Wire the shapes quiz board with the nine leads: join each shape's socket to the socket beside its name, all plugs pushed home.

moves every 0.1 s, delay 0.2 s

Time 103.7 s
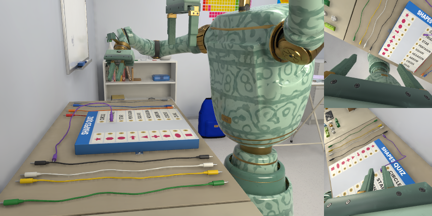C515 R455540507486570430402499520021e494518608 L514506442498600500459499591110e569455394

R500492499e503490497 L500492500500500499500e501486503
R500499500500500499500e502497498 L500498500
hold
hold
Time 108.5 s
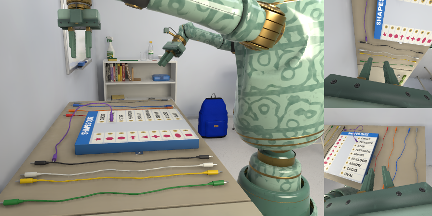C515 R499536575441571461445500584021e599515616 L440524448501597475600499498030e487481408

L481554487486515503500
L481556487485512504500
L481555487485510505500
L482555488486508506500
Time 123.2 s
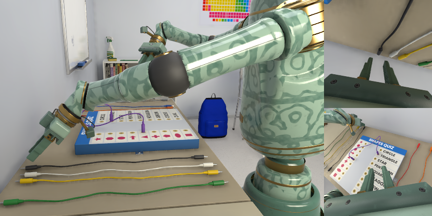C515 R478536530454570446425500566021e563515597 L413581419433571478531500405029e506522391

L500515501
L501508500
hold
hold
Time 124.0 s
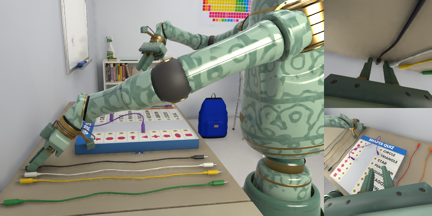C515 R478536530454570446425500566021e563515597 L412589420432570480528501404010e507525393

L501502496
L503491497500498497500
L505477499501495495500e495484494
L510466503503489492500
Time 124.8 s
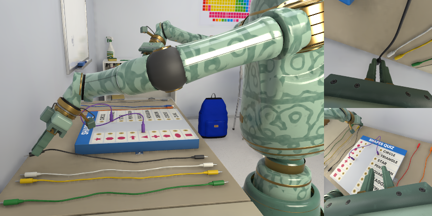C515 R478536530454570446424500566021e563515597 L418575421448581474546501411010e504516393

L529478508510481486500
L528481509511480487500
L526483511512480488500
L524487512513481488500
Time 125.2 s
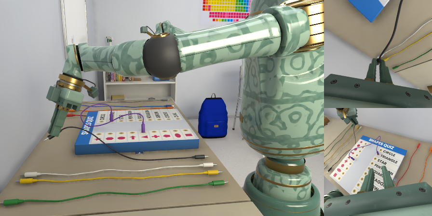C515 R478536530454570446424500566021e563515597 L430565425474594476570501428010e502511394

L521490513514481489500
L517494514514480491500
L515497515515480492500
L513498516516481493500
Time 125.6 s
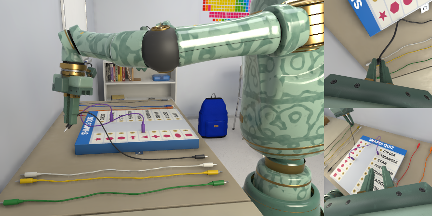C515 R478536530454570446424500566021e563515597 L440560431495600492587500451010e502509393

L512499515516481495500
L514499515516481496500e506505478
L517500514517481497500
L520501514517481498500
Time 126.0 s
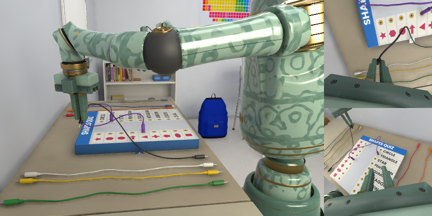C515 R478536530454570446424500566021e563515597 L445560438503599516598501480010e504511386

L522503514517482499500
L521508514517482501500
L518515514517481502500
L509522514517481503500
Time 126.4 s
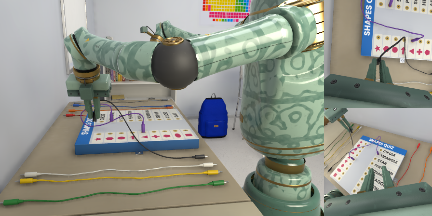C515 R478536530454570446424500566021e563515597 L454561444496591540600500509010e511518372

L498525516517482505500
L488519524516482506500
L483511532513484506500
L484504532507491504500
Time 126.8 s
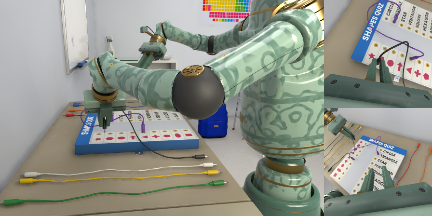C515 R478536530454570446424500566021e563515597 L455570451477578558593500537010e519531368

L487501527
L492499515500499501500
hold
L500500499
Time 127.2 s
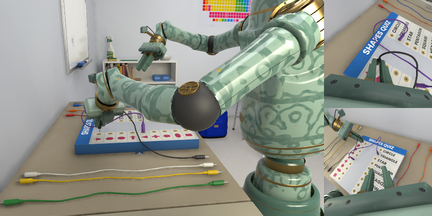C515 R478536530454571446425500566021e563515597 L448572464467571562588499548010e517534377

L500500499
hold
hold
hold
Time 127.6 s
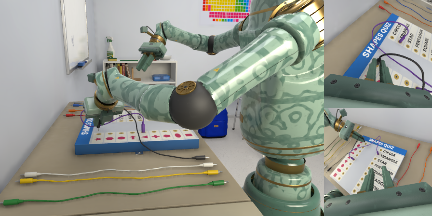C515 R478536530454570446424500566021e563515597 L448572464466571562588500548010e517534377

L501502500
L501505500
L501507500
L500506500
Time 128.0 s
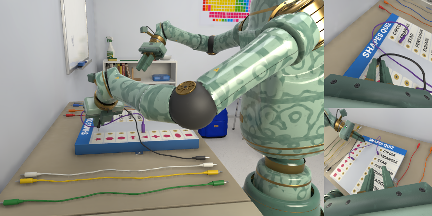C515 R478536530454570446425500566021e563515597 L448573464466571562588500548010e517535377

L500505500
L501505500
hold
hold
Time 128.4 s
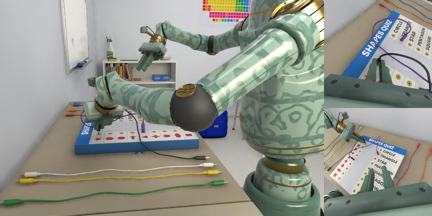C515 R478536530454570446425500566021e563515597 L448576464466571562588500548010e517536377

hold
L500506500
L500510500
L501512500
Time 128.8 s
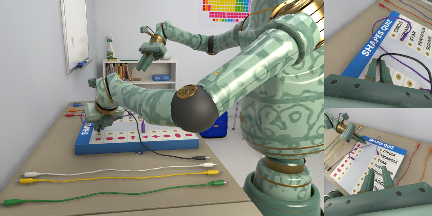C515 R478536530454570446425500566021e563515597 L448576464466571562588500548011e517536377

L501513500
L500512500
hold
L501503500
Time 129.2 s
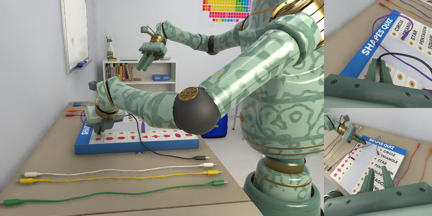C515 R479536530454570446424500566021e563515597 L448578464465570563588500548011e518538378

L501499500
L501500500
L501502500
hold
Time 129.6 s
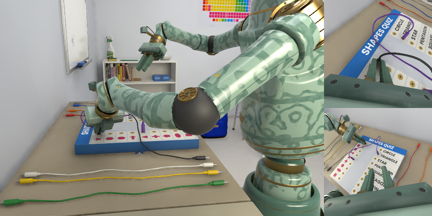C515 R478536530454571446425500566021e563515597 L448578464466571562588500548011e518537378

hold
L501502500500500500511
hold
hold
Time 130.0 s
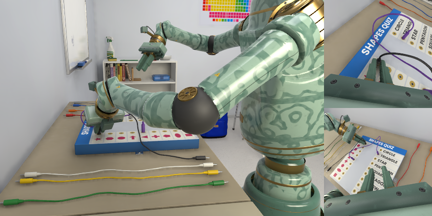C515 R478536530454570446424500566021e563515597 L448578464466570562588500548011e518537378

hold
R502499498500500500509 L501498499
R507499488502502498500 L504490491
R513500476504504496500 L507481482498502500500
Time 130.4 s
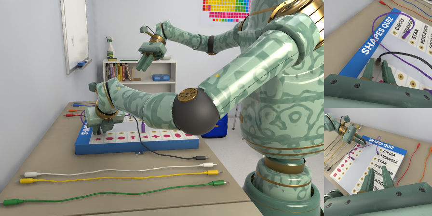C515 R478536530454570446425500566024e563515597 L448579464466570562588500548022e518538378

R520500464507507493500 L503480475494508497500
R525499456510510490500 L497484472489514495500
R525499453512513488500 L490491474486519495500
R525499453512514486500 L487496477485521495508
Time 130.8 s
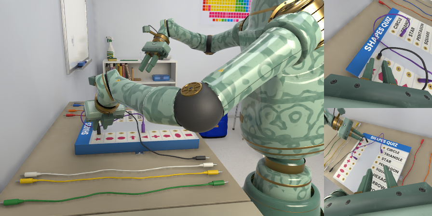C515 R486536518456578456430501572030e553513593 L450572456472575560591501541022e516530372

R525499454511515484500 L488497480484520496500
R525499455510516483500 L491498481483520498500
R524499457510516482500 L496499482483520499500
R524499458509515481500 L499499482483520500500
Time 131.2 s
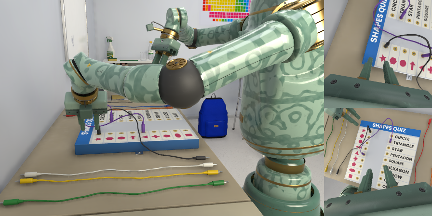C515 R497536497468592480447500585030e528500573 L445570446494589546599501511030e508521382

R524502458507515481500 L501499482483521502500
R523506459506516481500 L501499482483521504500
R522512461505515481500e485496451 L498499483484520505500
R521518462503515481500 L496499483484520505500
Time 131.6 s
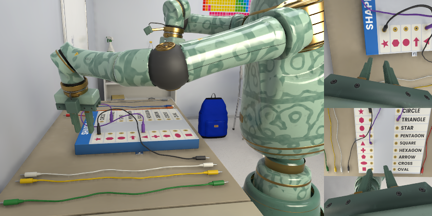C515 R507537478493600498469500595030e516485548 L445570438504598522598500479030e505516389

R520523464501515481500 L491500484485519507500
R520527465500515480500 L488500485486520508500
R519532466499515480500 L484500486486520509500
R518535466498515481500 L480500487487520510500
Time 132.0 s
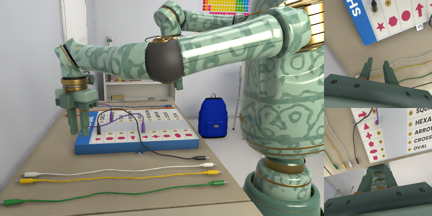C515 R517546462523597502492499600030e513491530 L442570430498600497587501450030e503514392

R519538466497515481500 L478501488488520512500
R520541466496515481500 L477502488489520513500
R518542467496514483500 L476503487490520513500
R516541471495511486500 L477504486491520514500e504503485
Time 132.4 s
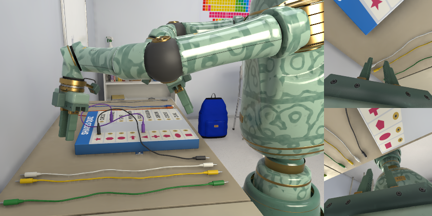C515 R525562447550586493515499599030e514508519 L433571424478596481567500426030e504515392

R511535481496508492500 L480504485492520515500
R506528491497505496500 L483505484494520515500
R503516497 L484508482495521516500
R501505499 L485510481496520516500
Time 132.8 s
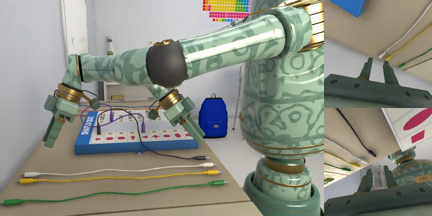C515 R531578437564575482529499596030e518523514 L423573418453585478541500409030e506517383

L490516486498515512500
R500500500 L495521492499510508500
L498514496500505504500
L500504499501502502500
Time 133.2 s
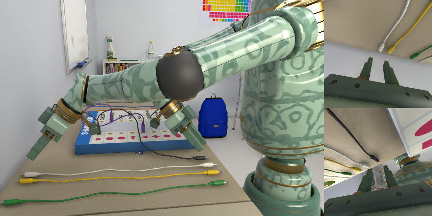C515 R531581436564574480530500595030e519524514 L417579411432573488516499401030e511522375

hold
hold
hold
hold
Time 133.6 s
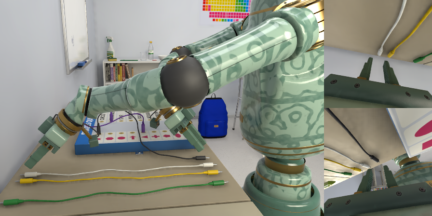C515 R531581436564574480530500595030e519524514 L417581410430571491513500401030e512523374

R499509498 L500509499500499500500
R497519496 L499519498
R498520497500501500500 L498520500
R500516499 L499515500
R501509500 L501507500
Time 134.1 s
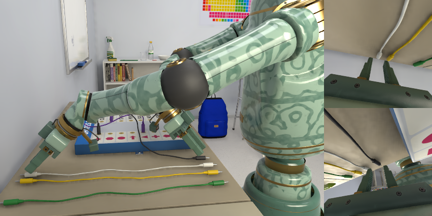C515 R530587435564574480530500595030e521528511 L416587410430571490514500401030e512525377

L501502500
hold
R500502500501500500500
hold
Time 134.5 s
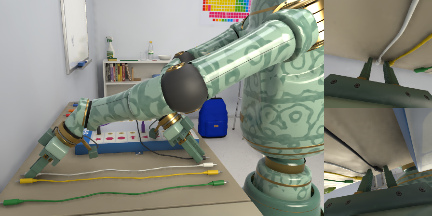C515 R530589435564574479531500595030e521529511 L416589410430570491514500401029e512526377

hold
R500502501500500500470 L501502500500500499471
hold
R500502500501500501500 L501502499
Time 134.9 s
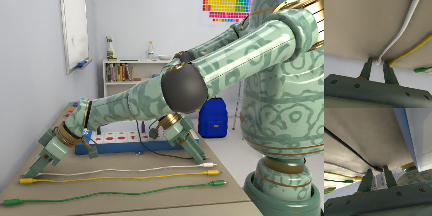C515 R530589435564574479530500595029e521529511 L416589410430570491514501401021e512526377

hold
R501500501 L501500498499499499500
R500489501501499501500 L501488498499497498500
R498474503501498502500 L503473501500495495500
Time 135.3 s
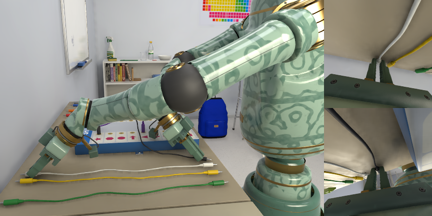C515 R530589435564574480530500595010e521529511 L416589410430571490514500401011e512526377

R492460511502494506500 L509463507502489490500
R487453519503489509500 L516463512503482486500
R482451525503486511500 L520468515504479484500
R479452529502484513500 L522473516506479484500e487481521
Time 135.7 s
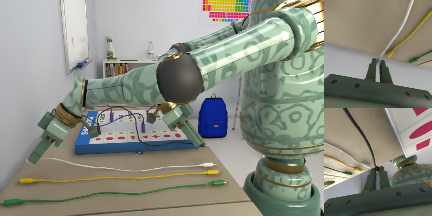C515 R527574439558580487522500598010e516517514 L420575413442580482530500405010e509520379

R478454531502483515500 L522476516507479485500
R477455532501482516500e496461519 L522479516508479485500
R475459534500481517500e499466523 L523482516510479486500
R474463536499481517500e501471528 L523485516511479487500
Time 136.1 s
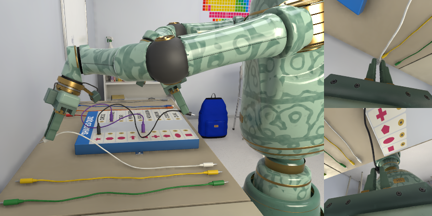C515 R517553452539592501497501600010e513498522 L429565420469592478559500419010e504512387

R474469537498481516500 L523488516511479487500
R472475539496481516500 L523491517512479488500
R471481540495482516500 L523494517514479490500
R471485540494482516500 L525498517515479491500
